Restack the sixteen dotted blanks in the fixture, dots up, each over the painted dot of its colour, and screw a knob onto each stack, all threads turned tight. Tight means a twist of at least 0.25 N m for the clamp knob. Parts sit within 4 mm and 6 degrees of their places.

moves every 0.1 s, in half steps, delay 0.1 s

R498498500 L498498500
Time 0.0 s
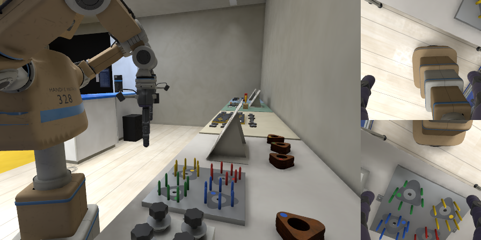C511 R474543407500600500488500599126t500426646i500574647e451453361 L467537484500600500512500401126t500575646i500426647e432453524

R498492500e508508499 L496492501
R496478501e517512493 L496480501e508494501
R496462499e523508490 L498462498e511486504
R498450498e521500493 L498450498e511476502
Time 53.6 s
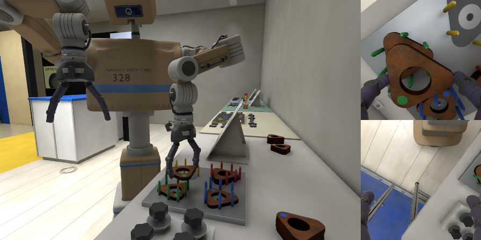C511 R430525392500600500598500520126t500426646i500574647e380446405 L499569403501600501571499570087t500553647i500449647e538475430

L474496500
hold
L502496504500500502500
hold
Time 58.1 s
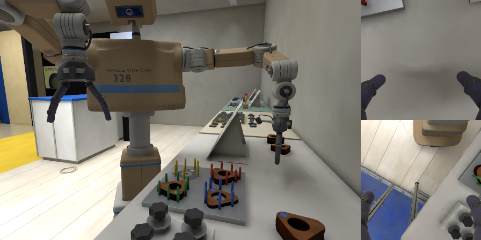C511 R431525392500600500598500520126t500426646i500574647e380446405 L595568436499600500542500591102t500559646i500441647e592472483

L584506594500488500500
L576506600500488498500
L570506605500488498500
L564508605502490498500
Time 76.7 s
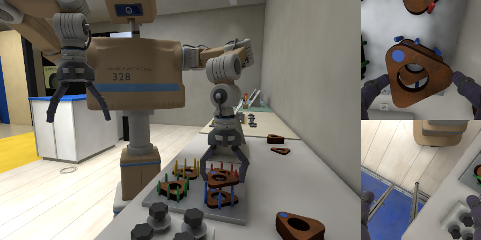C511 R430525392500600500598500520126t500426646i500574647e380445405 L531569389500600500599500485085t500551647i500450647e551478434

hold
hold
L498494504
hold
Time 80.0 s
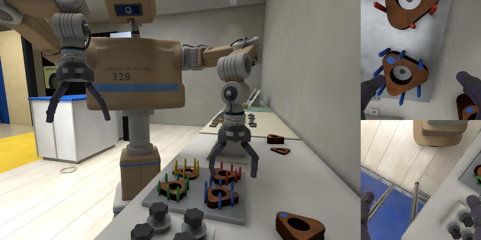C511 R430525392500600500598500520126t500426646i500574647e380446405 L545568398501600499599499489100t500559647i500442646e567474444

L602494576502490500500
L601494580500488500500
L595496581500488500500
L595500585502490500500
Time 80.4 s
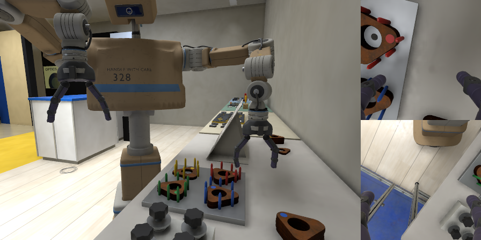C511 R430525392500600500598500520126t500426646i500574647e380446405 L567567414500600499600500497100t500559647i500442646e583473462

L591502585502490500500
L587504587500488500500
L585506592500488498500
L584508594500490498500
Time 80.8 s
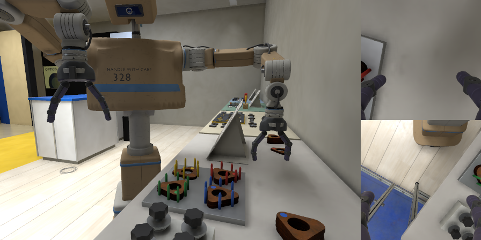C511 R430525392500600500598500520126t500426646i500574647e380446405 L587569432500600500600500505100t500559647i500442646e592474482

L580508596500490500500
L578510600502488500500
L572510599502490498500
L570510601500490498500
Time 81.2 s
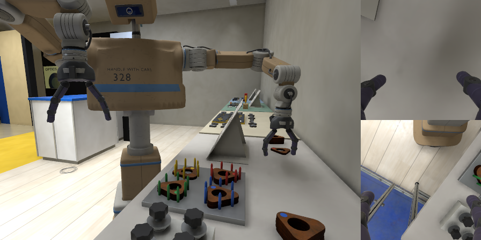C511 R430525392500600500598500520126t500426646i500574647e380446405 L604571452500600500599500513100t500559647i500442646e594476500

L568512605500488498500
L567514609500488498500
L561512608500490500500
L557512610502490500500
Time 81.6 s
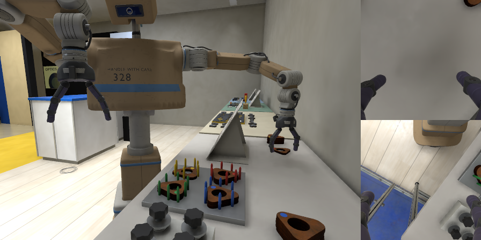C511 R430525392500600500598500520126t500426646i500574647e380446405 L619575474500600500598500520100t500559647i500442646e593477514

L555514612500490498500
L553516614500488498500
L546514607500490498500
L538510595502492498500
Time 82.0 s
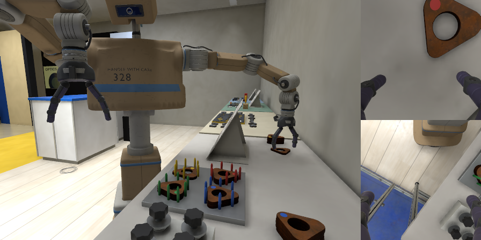C511 R430525392500600500598500520126t500426646i500574647e380446405 L631579497499600500596501528100t500559647i500442646e592477520

L528506576502494498500
L518504551500494498500
L508500529
hold
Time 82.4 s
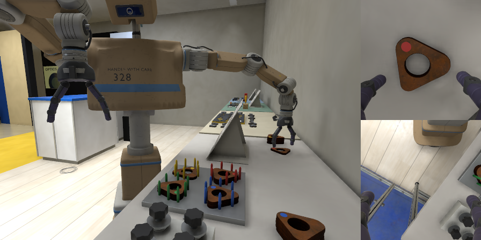C511 R430525392500600500598500520126t500426646i500574647e380446405 L637581511500600500595500532100t500559647i500442646e591478520

hold
hold
hold
hold
L496496498
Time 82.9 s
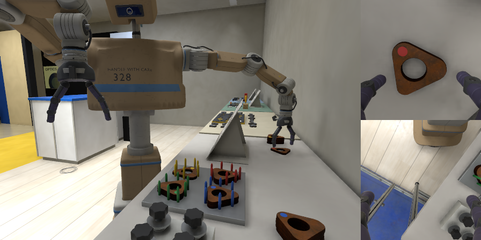C511 R430525392500600500598500520126t500426646i500574647e380446405 L637581512500600500595500532100t500559647i500442646e591478520

hold
hold
L496496500
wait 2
L496508502
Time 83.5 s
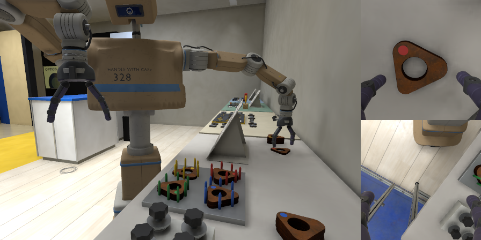C511 R430525392500600500598500520126t500426646i500574647e380446405 L637581511500600500595500532100t500559647i500442646e591478520

L496524502
L496530502
L498528502t500497499i500505500
L498518502t500488499i500513500
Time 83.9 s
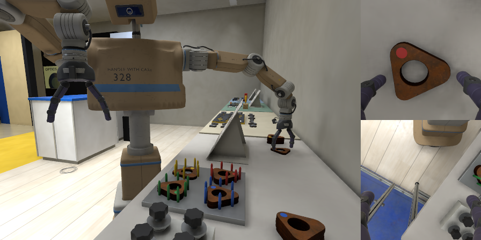C511 R430525392500600500598500520126t500426646i500574647e380446405 L637586512500600500595500532100t500559647i500442646e592480516

L496508502
Lt500490500i500507501
Lt500503501i500504501
Lt500496501i500515501
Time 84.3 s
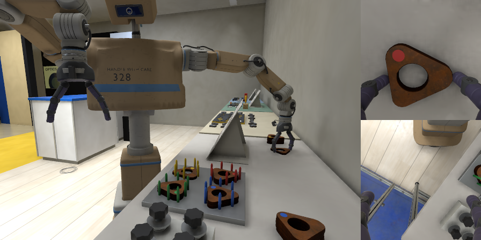C511 R430525392500600500598500520126t500426646i500574647e380446405 L637588512500600500595500532088t500552646i500448646e593480515

Lt500488501i500526499
Lt500482500i500531498
hold
Lt500480499i500532497
Li500532496
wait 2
L495480488
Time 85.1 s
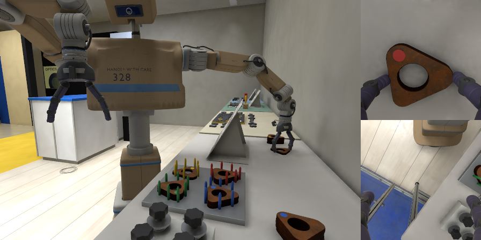C511 R430525392500600500598500520126t500426646i500574647e380446405 L637588512500600500595500532085t500552646i500450646e593480515

L488462471500502498500
L473456438500504500500
L459458411500506500500
L452464393500512500500
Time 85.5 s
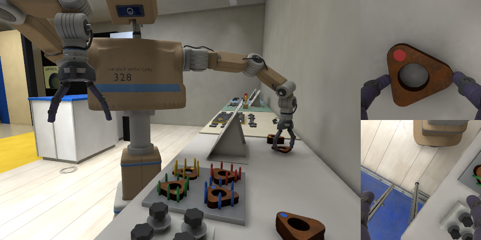C511 R431525392500600500598500520126t500426646i500574647e380446405 L634582502500600500595500531085t500552646i500451646e592478519

L447468390500518500500
L441472392500522502500
L438472395500528502500
L434472403500532500500
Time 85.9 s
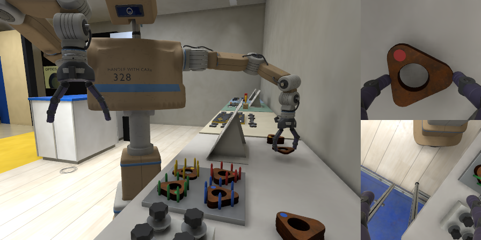C511 R430525392500600500598500520126t500426646i500574647e380446405 L623577479501600500598499518085t500552646i500451646e593477513

L431474407498538500500
L427476413498542502500
L426478420500546502500
L422478424500550502500
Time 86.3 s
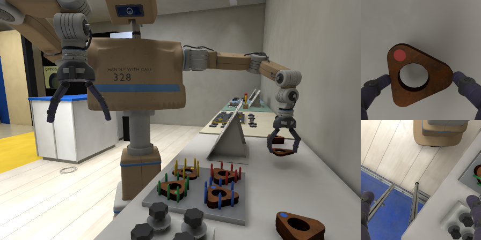C511 R430525392500600500598500520126t500426646i500574647e380446405 L609573460501600500599499489085t500552646i500451646e594477504

L422480430500554500500
L423482440500556500500
Re502500500 L421484444498558502500e495492438
L420484448500560502500
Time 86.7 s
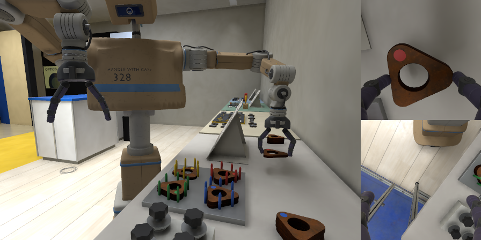C511 R430525392500600500598500520126t500426646i500574647e380446405 L593570445501600500587499451085t500552646i500451646e594476492

L420484450500562500500
L421486458500564500500
L419488460500566502500
L419492464500566502500
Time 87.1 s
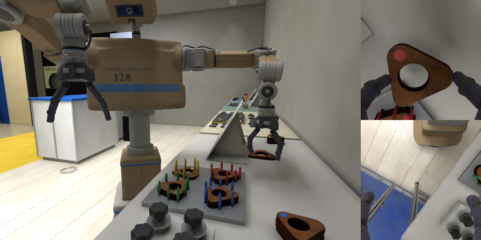C511 R430525392500600500598500520126t500426646i500574647e380446405 L576568435501600499556499417085t500552646i500451646e591475479

L419494468500566500500
L417498470498568500500e473496436
L420500474500568502500e469496438
L422500476500568502500e467498436
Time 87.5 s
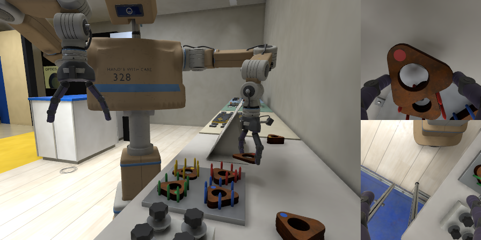C511 R430525392500600500598500520126t500426646i500574647e380446405 L559568428500600499510499400085t500552646i500451646e585475466

L420500480500570500500
L427498484498566500500
L435498485498558500500
L451498490500544500500
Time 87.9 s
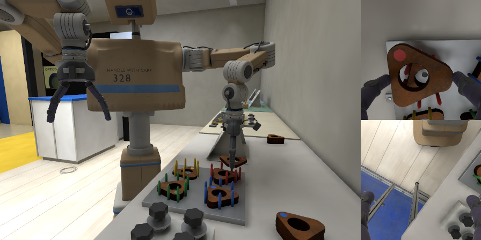C511 R430525392500600500598500520126t500426646i500574647e380446405 L544569423500600499461499408085t500552646i500451646e578475455

L465498495500530500500
L482496499500514502500
hold
L498494502500500500500
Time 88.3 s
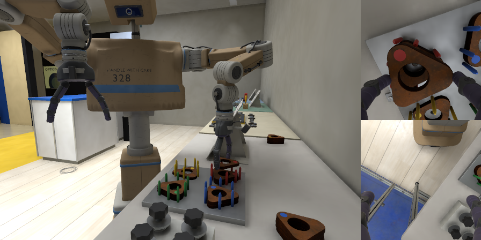C511 R430525392500600500598500520126t500426646i500574647e380446405 L538570422499600499444499417085t500552646i500451646e575475452

hold
L498496502
L498506504500498500500
L498518506
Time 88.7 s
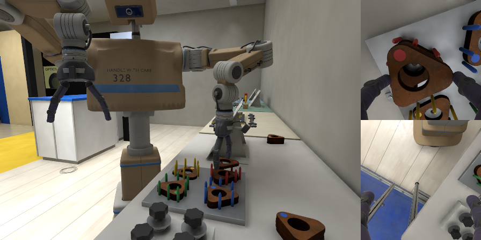C511 R430525392500600500598500520126t500426646i500574647e380446405 L538570422499600499444499417085t500552646i500451646e575476452

L500524506500498498500
L498524504
L498522502
L498520502t500485499i500524498
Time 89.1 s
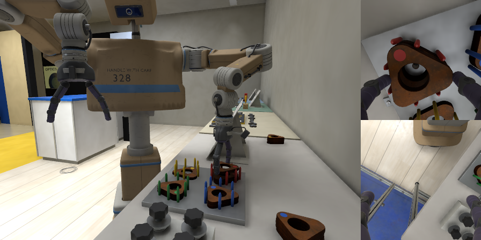C511 R430525392500600500598500520126t500426646i500574647e380446405 L538576423500600499445499416085t500552646i500451646e574480451

L498514502t500495500i500508500
L498504500500500500500t500501500i500499500
Lt500503500i500497500
L498496502t500505500i500495500
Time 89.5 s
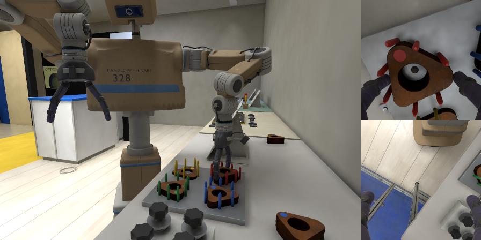C511 R430525392500600500598500520126t500426646i500574647e380446405 L538579423500600500445500416088t500554646i500449646e574481451

Lt500506500i500492500
Lt500503500i500494500
hold
Lt500499500
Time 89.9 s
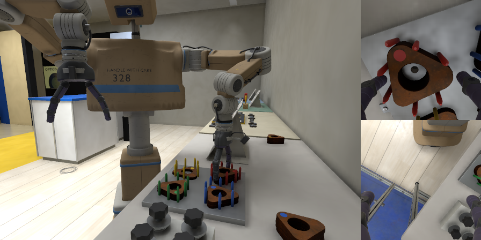C511 R430525392500600500598500520126t500426646i500574647e380446405 L538579423500600500445500416100t500559646i500442646e574481451

L498498504
Li500501500
L500496504
hold
hold
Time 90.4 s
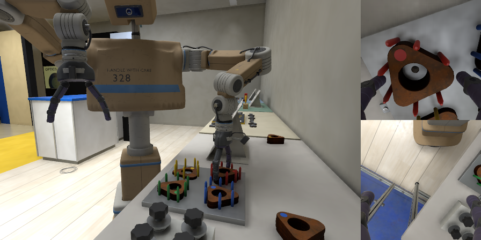C511 R430525392500600500598500520126t500426646i500574647e380446405 L538579423500600500445500416099t500558646i500442646e574481451

L498498502
L498486502
L498462502
L498440502
L496430506e504452502
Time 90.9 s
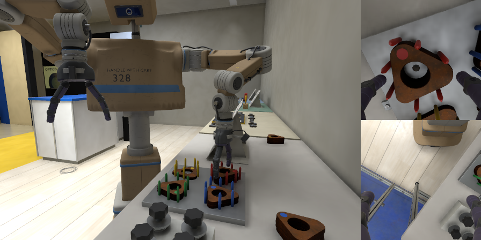C511 R430525392500600500598500520126t500426646i500574647e380446405 L538574423500600499445499416099t500558646i500443646e575477452

Re504500498 L497426510e500444502
L495422512e498434504
L493418515e494426506
L493412517e495426512
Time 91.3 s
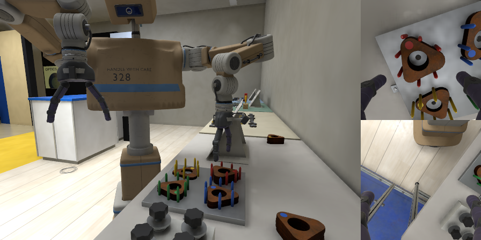C511 R430525392500600500598500520126t500426646i500574647e380446405 L538559425500600499445499416099t500558646i500443646e576463454

L493406519e491420519
L494400521e492420527
L492392523e487416533
L492388523504500500500e487420539
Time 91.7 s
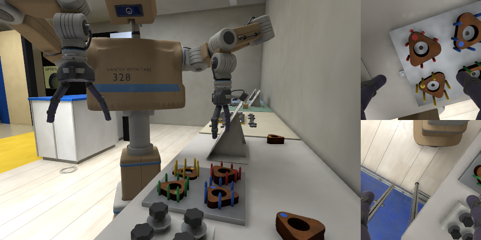C511 R430525392500600500598500520126t500426646i500574647e380446405 L537539428500600499445499416099t500558646i500443646e575446461

L492388523e483420545
L492396521e481430546
L491416519e479440540
L493436515e480456530
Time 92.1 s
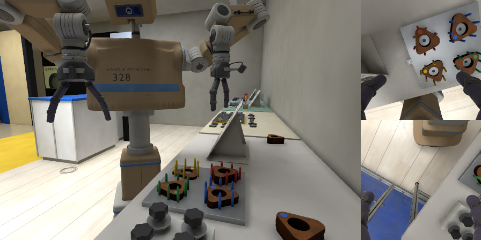C511 R430525392500600500598500520126t500426646i500574647e380446405 L536517433500600499445499416099t500558646i500443646e572431471

L495460508e487476515
hold
hold
hold
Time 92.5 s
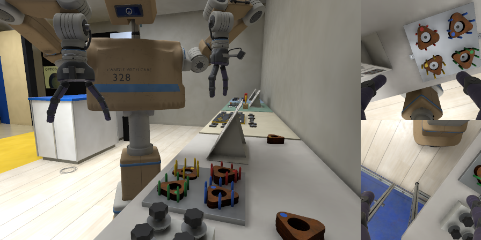C511 R430525392500600500598500520126t500426646i500574647e380446405 L535510434500600500445500416099t500558646i500443646e571428474

hold
B497502504
B488508514
B476516527
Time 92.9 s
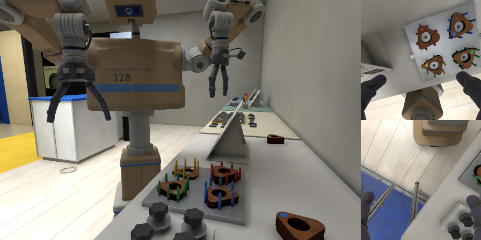C511 R431525392500600500598500521126t500426646i500574647e382446406 L536511435500600501446501416099t500558646i500443646e572428478

B466523538
B459527546
B459527547
B463524542
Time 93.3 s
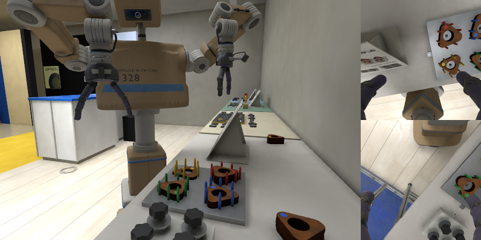C511 R450525408500600500595500532126t500426646i500574647e400446416 L548510463500600500456500410099t500558646i500443646e580428511

B471518532
B484510518
L493496491
hold
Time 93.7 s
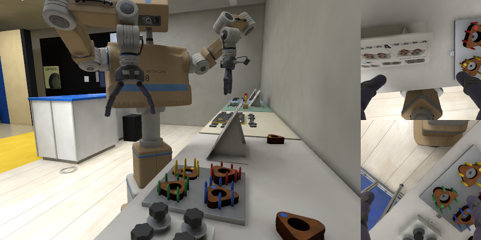C511 R460525419500600500592500539126t500426646i500574647e408446422 L554510482500600500463500407099t500558646i500443646e581428526

hold
hold
hold
hold
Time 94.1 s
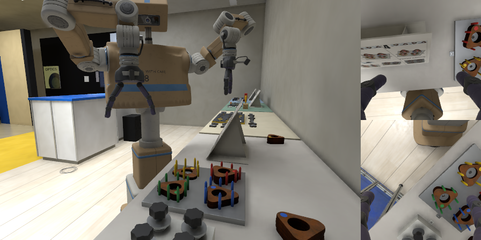C511 R460525419500600500592500540126t500426646i500574647e408446422 L554510481500600500463500407099t500558646i500443646e581428527

hold
hold
hold
hold
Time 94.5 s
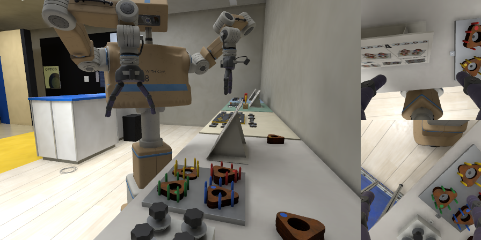C511 R460525418500600500592500539126t500426646i500574647e408446422 L554510481500600500463500407099t500558646i500443646e581428527

R491480511e495482507 L520496488500494500500t500501500i500498500
R483466524e484464514 L546494469500488500500
R466476548e468456518 L574492455500480500500
R449494568e457458519 L595492445500474498500
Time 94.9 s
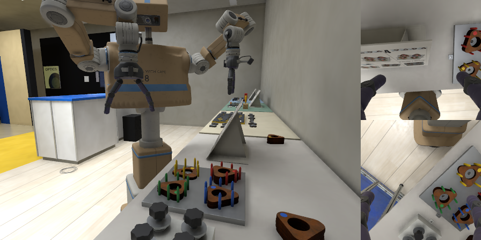C511 R458521422500600499592500539126t500426646i500574647e404440424 L561510476499600501469501405101t500559646i500441646e582429525

R444510574e457464519 L608492445498470498500
R449516566e468480512 L611494451498468498500
R461516552e479496503 L614498462498466498500
R473512535 L616500472499464496500
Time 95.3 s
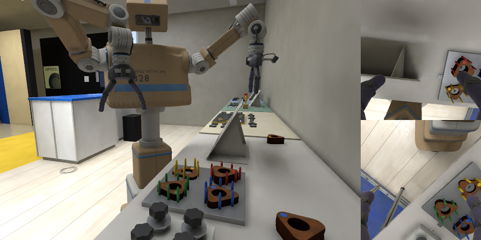C511 R447524436500600499592501539126t500426646i500574647e397434427 L584509465498600501491501400102t500559646i500441646e580432518

R486506518 L616506488500462496500
L614510506500460496500
L610518526499460496500
L605528545499458496500
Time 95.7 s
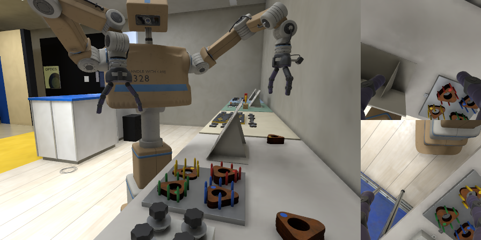C511 R445525439500600500592500539126t500426646i500574647e396435427 L608511463499600501518501402102t500559646i500441646e580438509

L593538564498460498500
L581546577500462498500
L568552587500464498500
L555554592500468498500
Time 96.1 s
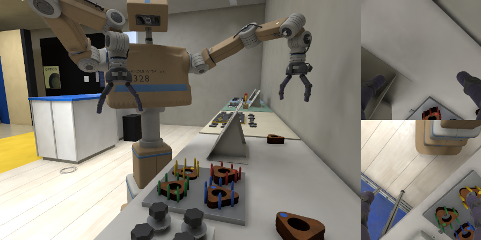C511 R445525439500600500592500539126t500426646i500574647e396435427 L628520477499600500546501411102t500559646i500441646e589448515

L546558596500470498500
L540560600500472498500
L534564603500474498500
L528562600500476498500
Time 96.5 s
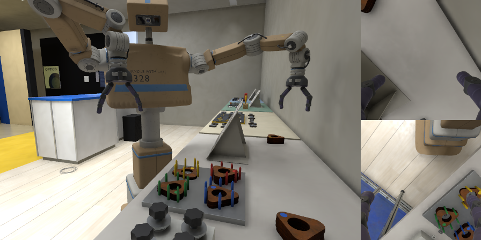C511 R445525439500600500592500539126t500426646i500574647e396435427 L638533497499600500564500423102t500559646i500441646e597456531

L523566606502476498500
L519568605500478498500e514554568
L515568605500480498500e508558564
L515568607500480498500e503552559
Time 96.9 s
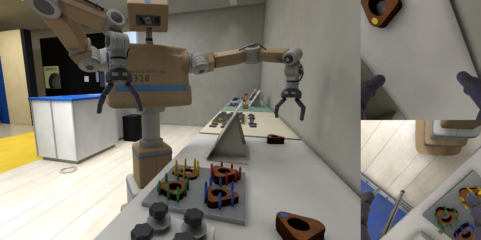C511 R445525439500600500592500539126t500426646i500574647e396435427 L644548519499600500576501435102t500559646i500441646e600467547

L511570606500480500500e498546546
L509568602500482500500e497542538
L506564596500484498500e494538532
L505558587500486498500e493536521
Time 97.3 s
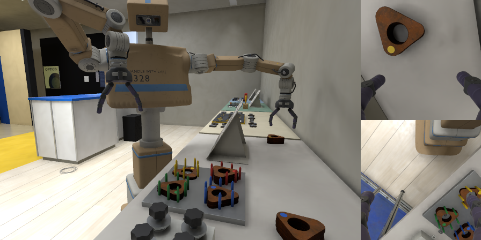C511 R445525439500600500592500539126t500426646i500574647e395436427 L647564541499600500584501446102t500559646i500441646e599476556

L503542569500488498500
L500530546500492498500
L499512524
hold
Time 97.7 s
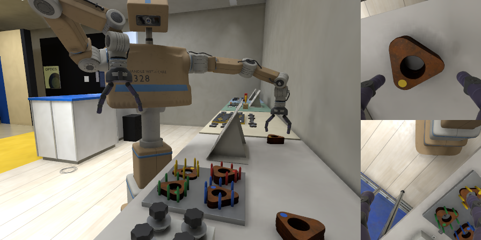C511 R445525439500600500592500539126t500426646i500574647e396435427 L648573553499600500588501452102t500559646i500441646e598479559

L496496501
hold
hold
hold
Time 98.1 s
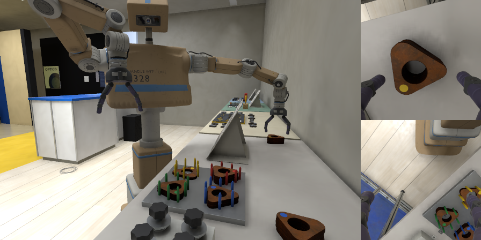C511 R445525439500600500592500539126t500426646i500574647e396435427 L648573554500600500588500452102t500559646i500441646e598479559

R496498503 L496496500
R496496503 L494494497
R496496503
hold
hold
